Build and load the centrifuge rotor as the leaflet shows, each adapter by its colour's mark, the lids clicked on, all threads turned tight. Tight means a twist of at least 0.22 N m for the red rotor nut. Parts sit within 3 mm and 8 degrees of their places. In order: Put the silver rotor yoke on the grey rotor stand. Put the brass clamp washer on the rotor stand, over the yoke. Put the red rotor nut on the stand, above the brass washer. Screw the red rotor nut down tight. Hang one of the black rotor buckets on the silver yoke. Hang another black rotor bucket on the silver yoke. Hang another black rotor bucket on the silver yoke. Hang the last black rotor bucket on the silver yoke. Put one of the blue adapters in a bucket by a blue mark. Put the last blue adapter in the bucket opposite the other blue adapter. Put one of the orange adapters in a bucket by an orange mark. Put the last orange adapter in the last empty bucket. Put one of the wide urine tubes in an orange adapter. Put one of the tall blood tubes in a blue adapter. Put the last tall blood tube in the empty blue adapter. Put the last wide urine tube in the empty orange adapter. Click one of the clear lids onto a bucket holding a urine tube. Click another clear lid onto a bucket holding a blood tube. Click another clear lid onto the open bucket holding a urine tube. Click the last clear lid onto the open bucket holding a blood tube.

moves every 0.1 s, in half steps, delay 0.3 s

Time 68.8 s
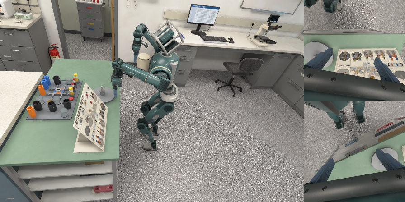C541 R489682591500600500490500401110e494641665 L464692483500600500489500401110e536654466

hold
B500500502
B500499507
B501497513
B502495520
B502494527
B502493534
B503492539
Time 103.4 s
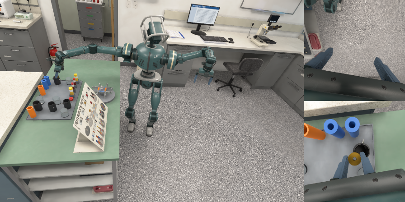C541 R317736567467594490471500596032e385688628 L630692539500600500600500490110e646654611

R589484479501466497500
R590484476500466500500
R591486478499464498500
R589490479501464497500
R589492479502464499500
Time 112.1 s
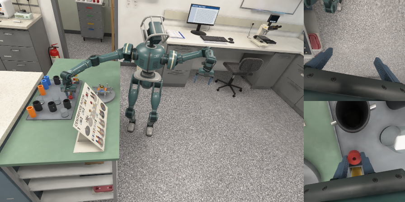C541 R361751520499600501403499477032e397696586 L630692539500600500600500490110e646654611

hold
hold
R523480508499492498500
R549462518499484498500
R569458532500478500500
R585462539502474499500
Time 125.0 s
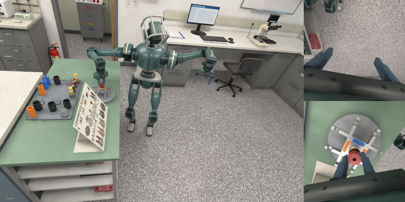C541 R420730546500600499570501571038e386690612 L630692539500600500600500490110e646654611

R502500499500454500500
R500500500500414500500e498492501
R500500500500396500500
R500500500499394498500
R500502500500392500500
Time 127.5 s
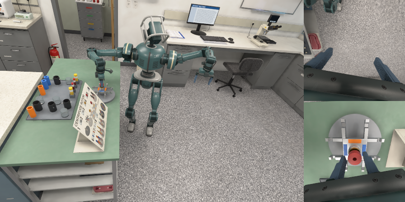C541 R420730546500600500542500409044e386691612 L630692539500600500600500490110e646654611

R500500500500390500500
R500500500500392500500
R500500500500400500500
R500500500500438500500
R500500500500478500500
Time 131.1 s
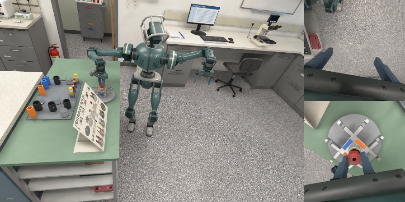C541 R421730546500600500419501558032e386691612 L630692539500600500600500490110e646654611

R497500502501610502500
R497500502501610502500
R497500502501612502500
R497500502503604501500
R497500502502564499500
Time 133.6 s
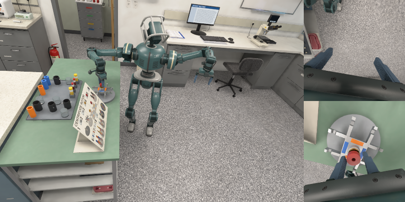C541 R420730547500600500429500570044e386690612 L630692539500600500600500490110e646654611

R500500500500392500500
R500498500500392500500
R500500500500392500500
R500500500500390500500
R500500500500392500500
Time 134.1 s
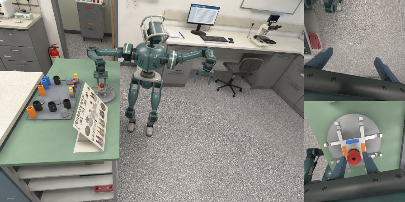C541 R420730547500600500403500475044e386690612 L630692539500600500600500490110e646654611

R500500500502392499500
R500500500502392499500
R500500500500392500500
R500500500500392500500
R500500500500394500500
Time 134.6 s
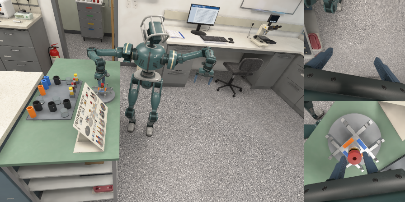C541 R420730547500600500471500404044e386690612 L630692539500600500600500490110e646654611

R500500500500392500500
R500500500500392500500e498494504
R500500500502392499500
R500500500502392499500
R500502500500392500500
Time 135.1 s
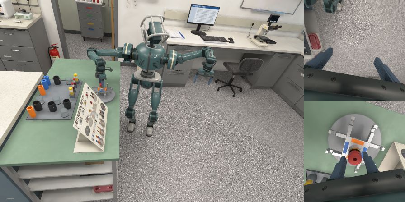C541 R420730547500600500567500426044e386691612 L630692539500600500600500490110e646654611

R500500500500400500500
R500500500500436500500
R500500500
hold
R500500500500500500476
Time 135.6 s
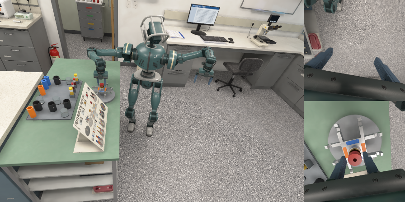C541 R420730547500600500599500517044e386691612 L630692539500600500600500490110e646654611

hold
hold
hold
hold
hold
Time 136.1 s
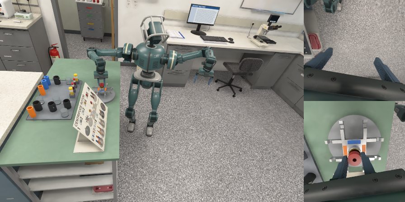C541 R421730547500600500596500527033e386691612 L630692539500600500600500490110e646654611

R497500499500546500500
R497500499500592500500
R497500499500608500500
R497500499500610500500
R497500499500610500500
R496500500500610500500e500494500
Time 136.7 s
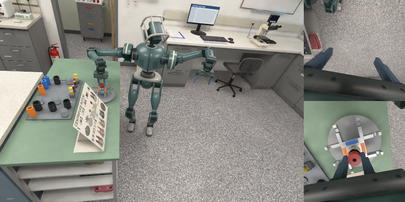C541 R421730547500600500600500494033e386691612 L630692539500600500600500490110e646654611

R496500500501610502500
R496500500501612502500
R494500501501610502500
R494500501501610502500
R494500501501610502500
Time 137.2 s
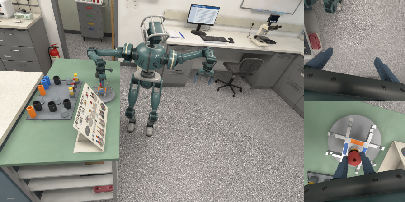C541 R421730546501600500547500412033e386690612 L630692539500600500600500490110e646654611

R495500503501610502500
R497500502501610502500
R497500502501610502500e498492501
R497500502501610502500
R497500502501610502500
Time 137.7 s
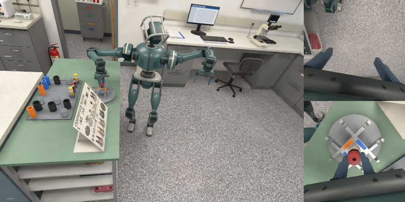C541 R421730546501600500448500414032e386691612 L630692539500600500600500490110e646654611

R497500502503610501500
R497500502503610501500
R497500502503610501500
R497500502503610501500
R497500502503610501500
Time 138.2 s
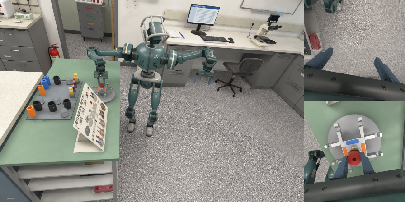C541 R421730546501600499400501500032e386690612 L630692539500600500600500490110e646654611

R497500502501610502500
R497500502501610502500
R497500502501610502500
R497500502501610502500e498492501
R497500502501610502500
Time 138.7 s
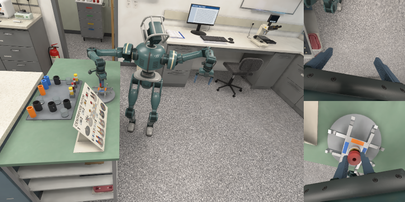C541 R421730546500600499448501586032e386691612 L630692539500600500600500490110e646654611

R497500502503610501500
R497500502503604501500
R497500502503566501500
hold
hold
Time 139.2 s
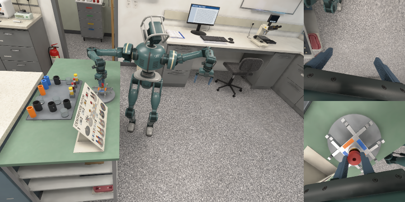C541 R421730546500600499547500588032e386690612 L630692539500600500600500490110e646654611

hold
R497500502503500501512
hold
hold
hold
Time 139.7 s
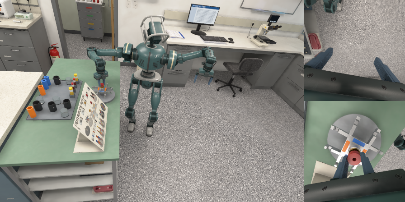C541 R421730546500600499570500572032e386690612 L630692539500600500600500490110e646654611

R503500501500476500500
R501500502500432500500
R500500500500402500500
R500500500500394500500
R500500500500392500500
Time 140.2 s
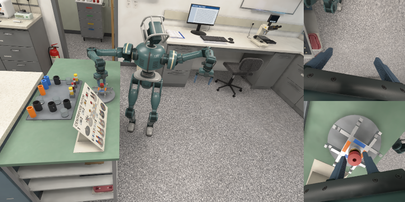C541 R420730547500600500559500581044e386690612 L630692539500600500600500490110e646654611

R500500500500392500500
R500500500502392499500
R500500500502392499500
R500500500499390498500e500494500
R500500500499392498500
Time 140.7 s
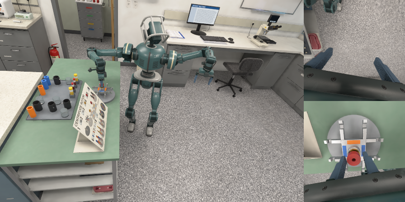C541 R420730547500600500463500593044e386691612 L630692539500600500600500490110e646654611

R500500500500394500500
R500500500500394500500
R500500500500392500500
R500500500500392500500
R500500500499390498500
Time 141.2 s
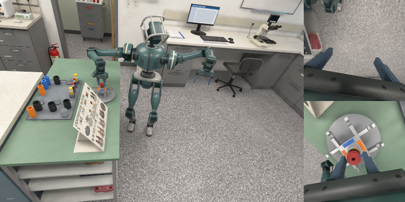C541 R420730547500600500401500516044e386690612 L630692539500600500600500490110e646654611

R500500500499392498500
R500500500500392500500
R500500500500392500500e498494501
R500500500500392500500
R500498500500392500500
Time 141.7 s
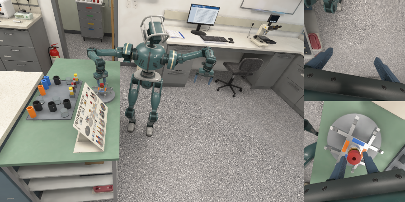C541 R420730547500600500436500424044e386691612 L630692539500600500600500490110e646654611

R500500500502392499500
R500502500502392499500
R500500500500392500500
R500498500500392500500
R500500500500390500500
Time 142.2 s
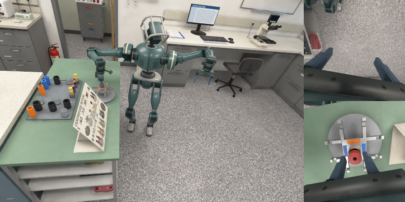C541 R420730547500600500532500405044e386690612 L630692539500600500600500490110e646654611

R500502500500394500500
R500500500500394500500
R500500500500392500500e498494504
R500500500500416500500
R500500500500460500500
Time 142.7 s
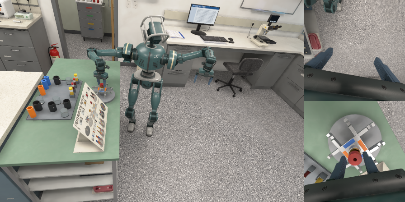C541 R420730547500600500598500478044e386691612 L630692539500600500600500490110e646654611

R500500500
hold
R500500500500500500476
hold
hold
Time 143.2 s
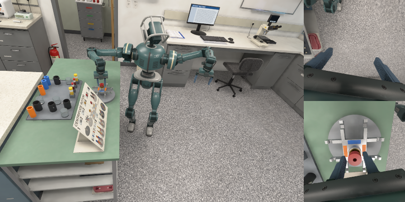C541 R420730547500600500596500527044e386690612 L630692539500600500600500490110e646654611

R497500499500502500500
hold
hold
hold
hold
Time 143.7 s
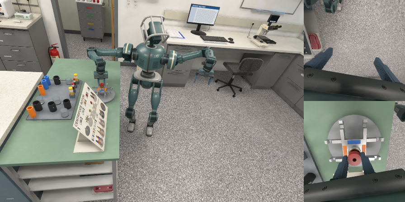C541 R421730547500600500596500527032e386690612 L630692539500600500600500490110e646654611

R498500501500544500500
R497500499500588500500
R497500499500604500500
R497500499500604500500
R497500499500604500500
R496500500500606500500
R496500500500606500500
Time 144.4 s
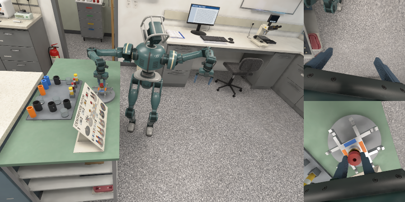C541 R421730547500600500597500475032e386691612 L630692539500600500600500490110e646654611

R496500500501606502500
R496500500501606502500e498496504
R494500501501606502500
R495500503501606502500
R495500503501606502500
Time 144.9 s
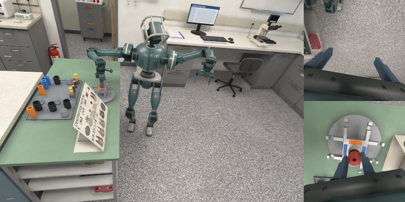C541 R421730546501600500534500406032e386691612 L630692539500600500600500490110e646654611

R497500502501606502500
R497500502501604502500
R497500502501606502500
R497500502501606502500
R497500502501604502500e498492501
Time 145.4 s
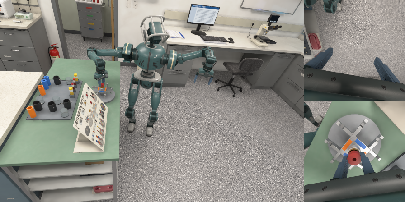C541 R421730546501600500440500420032e386691612 L630692539500600500600500490110e646654611

R497500502503604501500
R497500502503606501500
R497500502501606502500
R497500502501606502500
R497500502501604502500
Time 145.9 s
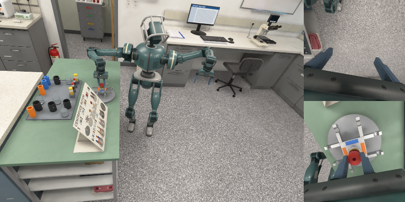C541 R421730546500600499400501506032e386690612 L630692539500600500600500490110e646654611

R497500502501604502500
R497500502501604502500
R497500502503606501500
R497500502503604501500
R497500502501584502500
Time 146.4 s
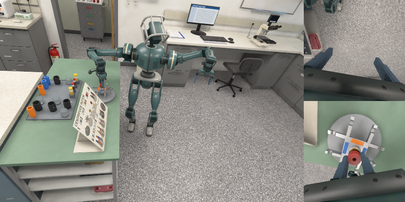C541 R421730546500600499449501586032e386690612 L630692539500600500600500490110e646654611

R497500502501566502500
R497500502501560502500
R497500502501554502500e498492501
R497500502503534501500
hold
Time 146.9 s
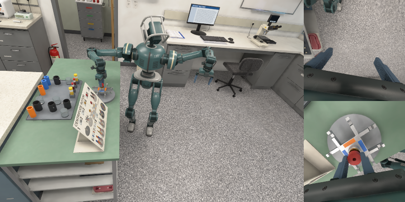C541 R421730546500600499529501596032e386691612 L630692539500600500600500490110e646654611

R497500502500506500500
hold
hold
R498500501501504502513
hold
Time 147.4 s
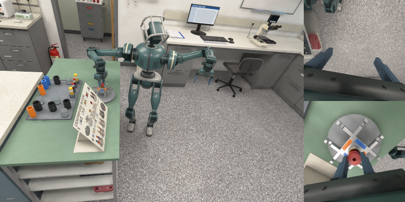C541 R421730546500600500552500586032e386690612 L630692539500600500600500490110e646654611

hold
hold
R498496501500500500500
R492474502500498500500
R481456507501492502500
R451470515503482505500
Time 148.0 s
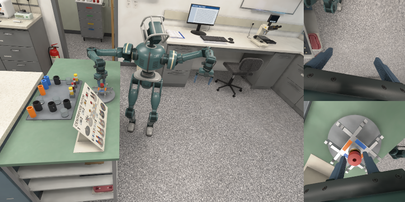C541 R420731546500600500553500585045e386690612 L630692539500600500600500490110e646654611

R420494521505472509521
R406508524505466509500
R404510525503464510500
R406508524503464512500
R406508524503464512500
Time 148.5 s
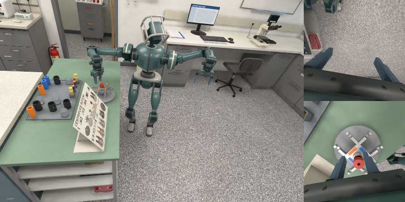C541 R410724549496600502541500591049e385688616 L630692539500600500600500490110e646654611

R403508524503464512500
R401508525503464512500
R404510525500464512500
R405508523498464513500
R405508523498464513500
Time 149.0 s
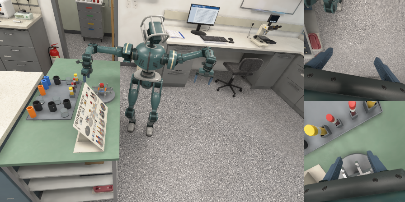C541 R383727556485599501508500600066e385687629 L630692539500600500600500490110e646654611

R406508522497464511500
R406508522497464511500
R408508521495466512500e503500526
R406508522495466512500
R407506519494464510500
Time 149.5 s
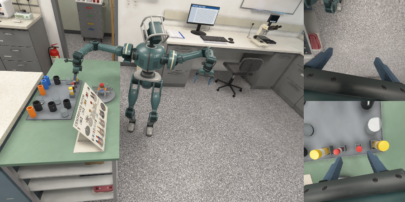C541 R357729562476597494475500597066e386684639 L630692539500600500600500490110e646654611

R405508520494464510500
R408508521494464510500
R412508519493464508500
R415508517492468509500
R435512512492474507500
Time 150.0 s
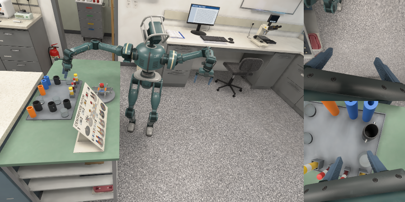C541 R331732568471594480444500583066e386684643 L630692539500600500600500490110e646654611

R456516507496482505500
R478510501
R496504500498498501500
R502500499
hold
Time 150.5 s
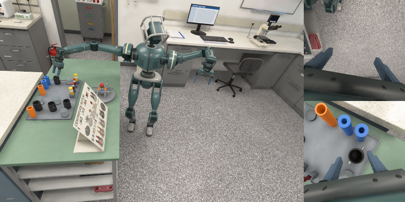C541 R311735572472590467424500565066e385685637 L630692539500600500600500490110e646654611

hold
hold
hold
R501500497
hold
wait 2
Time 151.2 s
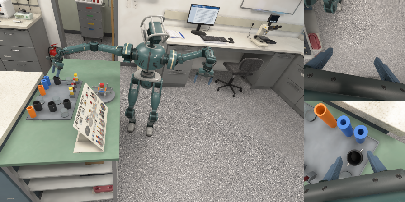C541 R310735572472590466424500565066e385685637 L630692539500600500600500490110e646654611

R500504500500506500500
R502508499500514500500
R502510499500522500500
R500514500500524500500
R500522500500518500500
R500526500500512500500
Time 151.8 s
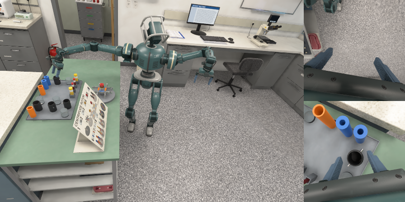C541 R311736571470590468427500569066e385685637 L630692539500600500600500490110e646654611

R502524499
R502518499
R500510500
hold
hold
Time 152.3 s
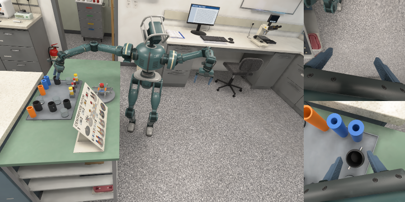C541 R311742571466590473438500578066e385685637 L630692539500600500600500490110e646654611

R500500500502500499460
R500500500502500499460
R500500500500500500460
R500500500500500500460
R500500500500500500490
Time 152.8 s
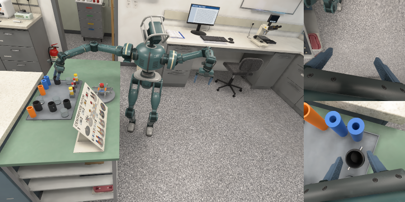C541 R311743571466590473438500578061e385686636 L630692539500600500600500490110e646654611

R500500500500500500490
R500498500500500500490
R500488500
R500474500
R500466500
R502462499
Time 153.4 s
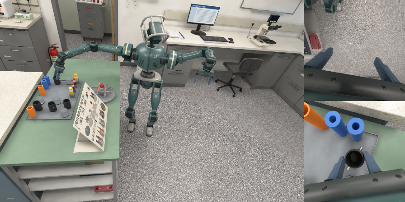C541 R311743571466590473438500578050e385686636 L630692539500600500600500490110e646654611

R502476499
R500492500
hold
hold
R525482490
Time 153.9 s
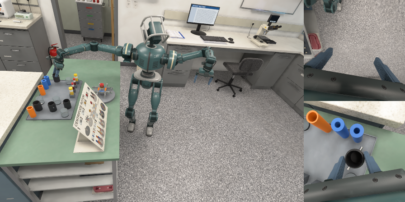C541 R311736571466590473438500578050e385685637 L630692539500600500600500490110e646654611

R552464477500498500500
R569452472500496500500e504500530
R577448469500494500500e505500525
R581448467
R584452465499496498500
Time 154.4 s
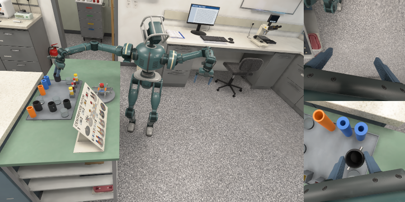C541 R316732569466590473438500578050e386684640 L630692539500600500600500490110e646654611

R586454462499494498500
R587458463
R591474461500496500500
R594490459500494500500
R596498458499494498500
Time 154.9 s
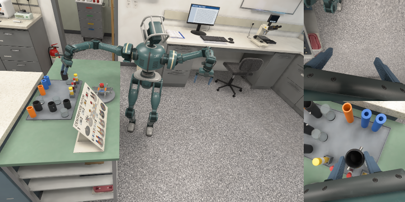C541 R338718560467590471434500575050e386683644 L630692539500600500600500490110e646654611

R595500461499494498500
R597504460500494500500
R595506461500494500500
R595510461502494499500
R594510459
